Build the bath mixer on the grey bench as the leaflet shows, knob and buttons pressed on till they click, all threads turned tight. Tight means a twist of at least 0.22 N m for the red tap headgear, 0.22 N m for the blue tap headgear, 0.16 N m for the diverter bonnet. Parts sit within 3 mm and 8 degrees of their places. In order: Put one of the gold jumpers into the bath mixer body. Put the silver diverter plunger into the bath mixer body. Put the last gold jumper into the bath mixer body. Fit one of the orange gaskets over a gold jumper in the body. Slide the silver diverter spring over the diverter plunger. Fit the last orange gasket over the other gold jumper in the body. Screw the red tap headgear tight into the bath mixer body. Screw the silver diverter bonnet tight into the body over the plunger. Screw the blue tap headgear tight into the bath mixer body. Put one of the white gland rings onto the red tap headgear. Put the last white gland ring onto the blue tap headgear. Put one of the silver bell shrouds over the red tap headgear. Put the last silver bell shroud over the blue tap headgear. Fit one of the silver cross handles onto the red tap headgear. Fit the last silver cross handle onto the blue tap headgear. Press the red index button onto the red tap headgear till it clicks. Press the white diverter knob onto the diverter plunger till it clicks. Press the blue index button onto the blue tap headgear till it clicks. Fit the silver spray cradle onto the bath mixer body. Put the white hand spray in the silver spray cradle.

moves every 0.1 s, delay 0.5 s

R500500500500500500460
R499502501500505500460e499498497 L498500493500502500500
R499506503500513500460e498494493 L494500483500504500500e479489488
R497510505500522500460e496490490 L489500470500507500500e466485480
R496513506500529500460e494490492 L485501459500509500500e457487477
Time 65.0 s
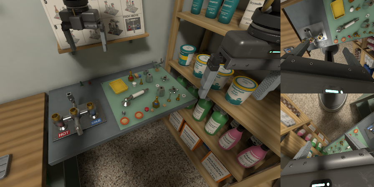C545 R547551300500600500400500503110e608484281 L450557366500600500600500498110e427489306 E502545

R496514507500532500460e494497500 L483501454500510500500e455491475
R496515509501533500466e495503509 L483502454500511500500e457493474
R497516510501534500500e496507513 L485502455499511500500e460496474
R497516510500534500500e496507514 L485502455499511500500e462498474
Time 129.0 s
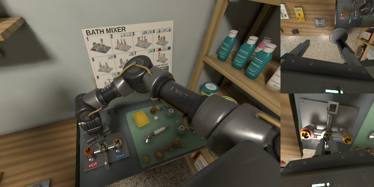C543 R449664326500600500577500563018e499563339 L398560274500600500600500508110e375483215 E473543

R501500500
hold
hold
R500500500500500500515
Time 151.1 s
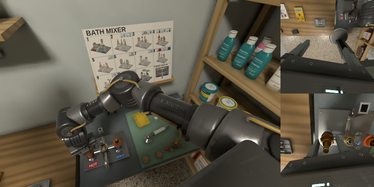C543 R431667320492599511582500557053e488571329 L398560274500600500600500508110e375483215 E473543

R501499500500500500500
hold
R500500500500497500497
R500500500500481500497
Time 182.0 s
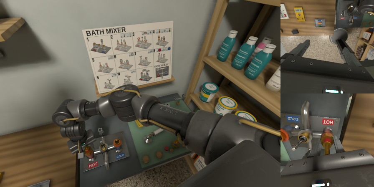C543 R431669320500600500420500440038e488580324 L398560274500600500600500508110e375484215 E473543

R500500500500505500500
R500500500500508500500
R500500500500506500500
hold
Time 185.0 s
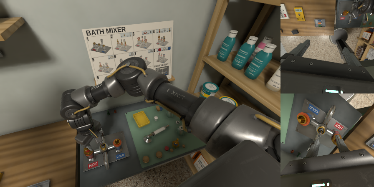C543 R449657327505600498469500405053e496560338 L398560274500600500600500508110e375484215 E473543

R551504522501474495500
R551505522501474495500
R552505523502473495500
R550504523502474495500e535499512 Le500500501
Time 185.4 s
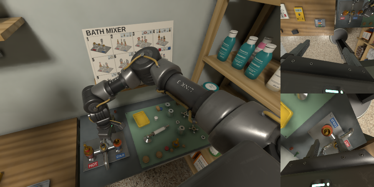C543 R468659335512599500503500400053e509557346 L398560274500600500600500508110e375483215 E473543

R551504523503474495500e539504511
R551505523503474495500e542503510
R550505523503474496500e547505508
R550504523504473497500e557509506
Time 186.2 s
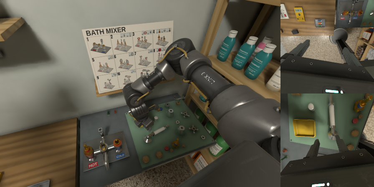C543 R512664355519596520573500432053e541556357 L398560274500600500600500508110e375484215 E473543

R530503521506471499500e564510480
R524504519506471499500e559507478
R520504521505474500500e550501479
R521505525504481500500
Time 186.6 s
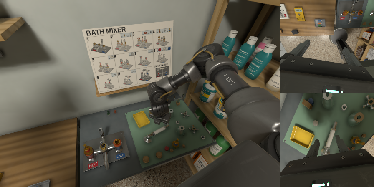C544 R532665365511594532594500466053e570561356 L398560274500600500600500508110e374484215 E473543

R521506529502488501500
R519507532
R514508536
R507509538
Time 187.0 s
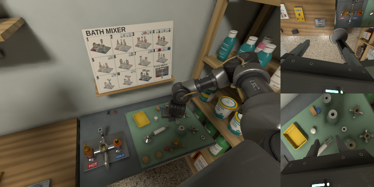C543 R544667375498591541600500506053e595563348 L398560274500600500600500508110e374484215 E473543

R502509539
R498509538
R495507534
R493506528
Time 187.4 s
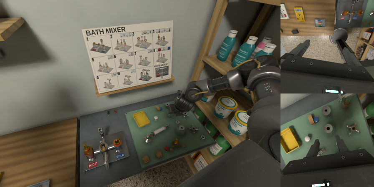C543 R552670388493590542599500517053e601564344 L398560274500600500600500508110e374484215 E473543

R494504518
hold
hold
hold
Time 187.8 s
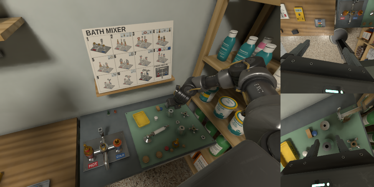C543 R552674405492590542599500517053e593567348 L398560274500600500600500508110e375483215 E473543

hold
hold
R500500501
Re498497501
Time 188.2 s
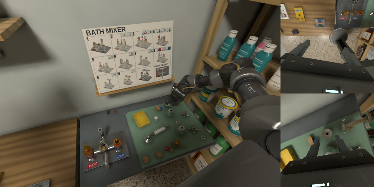C544 R550675409492590542599500517053e589569349 L398560274500600500600500508110e375483215 E473543

hold
hold
hold
R499509504
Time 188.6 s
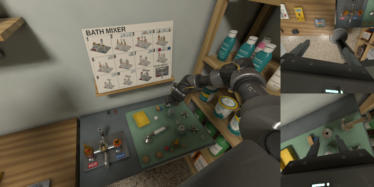C543 R550675409493590543599500517053e589569349 L398560274500600500600500508110e375483215 E473543

R498518508
R498521510
R499520509
R499517508
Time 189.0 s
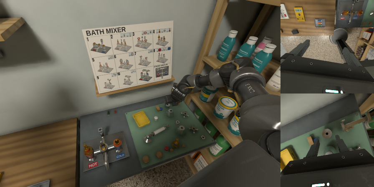C543 R550675409492590543599500517053e589568350 L398560274500600500600500508110e375484215 E473543

R499513506
R499507503501500500500
hold
hold
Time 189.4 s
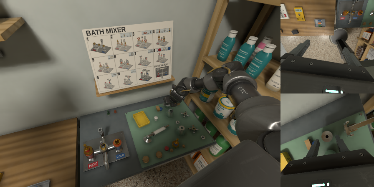C544 R550684413493590542599500517053e583575350 L398560274500600500600500508110e375484215 E473543

R500499500500500500475
hold
hold
hold
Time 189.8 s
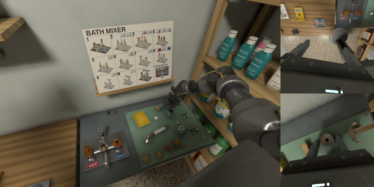C543 R549687415493590543599500517053e580579350 L398560274500600500600500508110e374484215 E473543

hold
hold
hold
hold
R496488495
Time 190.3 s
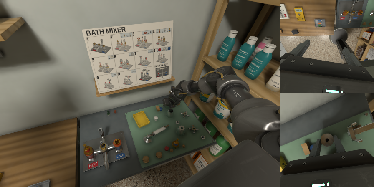C543 R549687415493590543599500517037e580578350 L398560274500600500600500508110e374484215 E473543

R490478489
R479478476
R469484464e502486503
R464486459
R463487458
R463487459
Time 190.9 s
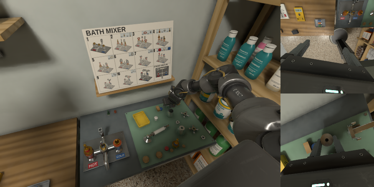C544 R546681411493590543599500517037e582575350 L398560274500600500600500508110e374484215 E473543

R463487460
R464487459e475496507
R464487458
R464487459
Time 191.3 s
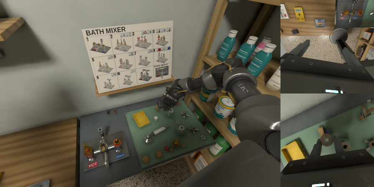C543 R533676396493590543599500517037e582570352 L398560274500600500600500508110e375483215 E473543

R463487459
R463487460
R464487460e444499502
R463486459e437494500
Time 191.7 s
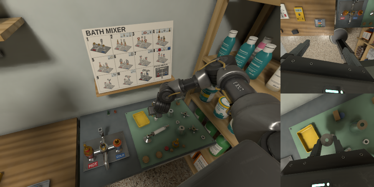C543 R516670376492590543599500517037e573569354 L398560274500600500600500508110e374484215 E473543

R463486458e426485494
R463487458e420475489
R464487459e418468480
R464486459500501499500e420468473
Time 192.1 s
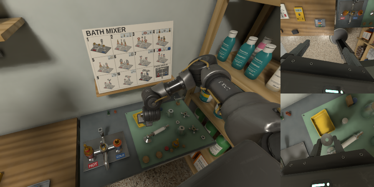C543 R502664361492590543599501517037e554569356 L398560274500600500600500508110e374484215 E473543

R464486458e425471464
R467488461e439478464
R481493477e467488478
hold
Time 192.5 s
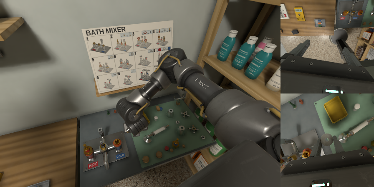C544 R487659343492590543599500517036e521559351 L398560274500600500600500508110e375483215 E473543

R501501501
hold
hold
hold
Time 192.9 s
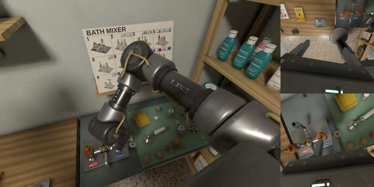C543 R474654328493590543599499516028e497550339 L398560274500600500600500508110e375484216 E473543

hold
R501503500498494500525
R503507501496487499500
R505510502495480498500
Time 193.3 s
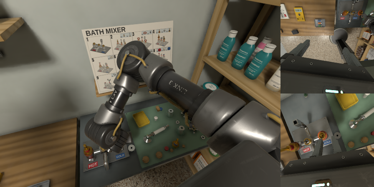C544 R474654328493590543599500516028e496550338 L398560274500600500600500508110e374484215 E473543

R505512502494476498500e539512523
R506513502493474497500e549519525
R506513501493473496500
R506513501493473496500
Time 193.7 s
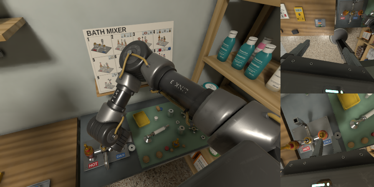C543 R474656328489592539596499529050e501551341 L398560274500600500600500508110e375484216 E473543

R506513501494473495500
R507513501495473494500e527512508
R507513501495473494500e524514506
R508513502496473494500e514508503
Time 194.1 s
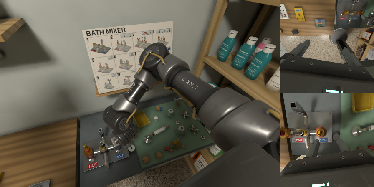C544 R476661328482596523578499563053e518557350 L398560274500600500600500508110e374484215 E473543

R509513503497473493500
R508512503497474493500
R508512502498474493500e501510499
R508512502499474493500e498511498
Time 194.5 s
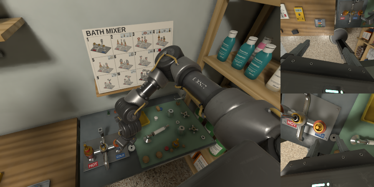C543 R479667329484598509547500588053e529562354 L398561274500600500600500508110e374484215 E473543

R508512503500475493500e492507497
R506508503500481494500e493507497
R505506502500487496500e499510498
Re501506499
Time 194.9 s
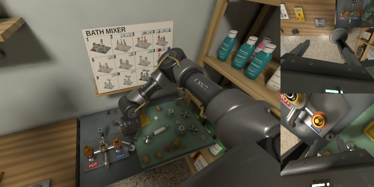C543 R483673330492600501510500600053e530564354 L398560274500600500600500508110e375484215 E473543

hold
hold
hold
hold
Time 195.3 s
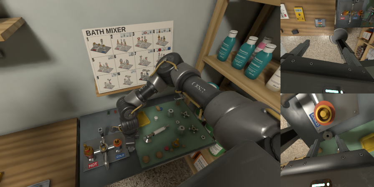C543 R485676332499600500485500599053e529568353 L398560274500600500600500508110e375484215 E473543

R500510499500499500500
R500520499
R501524499
R500521500
R500518500
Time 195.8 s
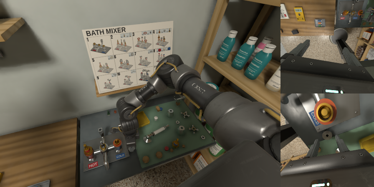C543 R486676332500600500484500599053e529568353 L398561274500600500600500508110e374484215 E473543

R500515500
R500508500
hold
hold
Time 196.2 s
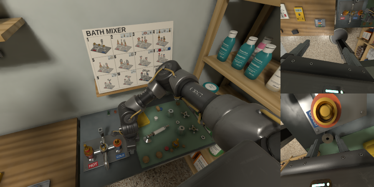C543 R486686331500600500483500599053e528575351 L398561274500600500600500508110e374484215 E473543

R500500500500500500475
hold
hold
hold
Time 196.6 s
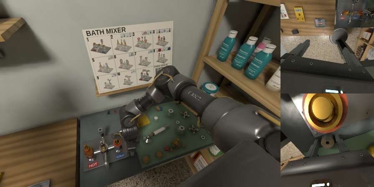C543 R486689331500600500483500599053e527578350 L398561274500600500600500508110e374484215 E473543

hold
hold
hold
hold
R500486500
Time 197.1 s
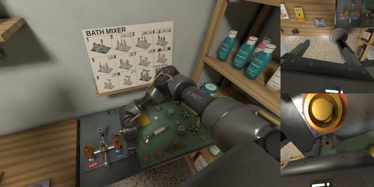C543 R486690331500600500483500599038e527578350 L398561274500600500600500508110e374484215 E473543

R500471499
R497458499
R492451498
R486449498500499499500
R480454497500495499500
R475463496500485499500
R471472495500476500500e473473493
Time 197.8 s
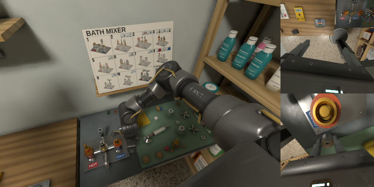C544 R485679331499600500483500599038e528571352 L398561274500600500600500508110e374484215 E473543

R465479494500472500500
R459483494500471500500
R455485493500471500500
R454488493500472500500
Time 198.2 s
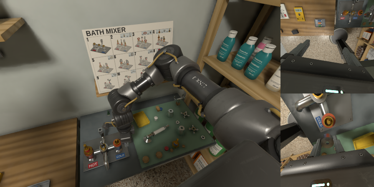C543 R477659330500600500473500596038e523556352 L398561274500600500600500508110e374484215 E473543

R464493494500478500500
R476500496500485501500
R489508499500492501500
R497514500
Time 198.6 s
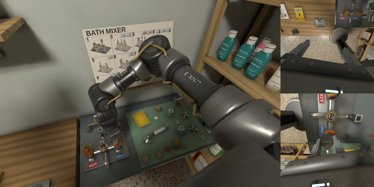C543 R460651327500600500436500576038e508548346 L398560274500600500600500508110e374484215 E473543

R501515501
R501513501
R500508499
hold
